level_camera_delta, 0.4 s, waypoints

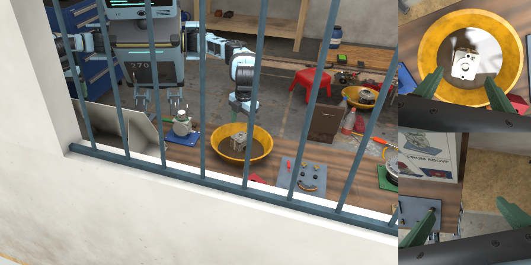R -551 679 1190, -1 100 1, -100 -1 0, 110. L 159 721 1018, 0 100 0, 62 0 -79, 75. Base. Camera 846, -1 60 80, 100 1 0

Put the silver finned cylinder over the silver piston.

R500500500 L502568499500500500500 B500500500
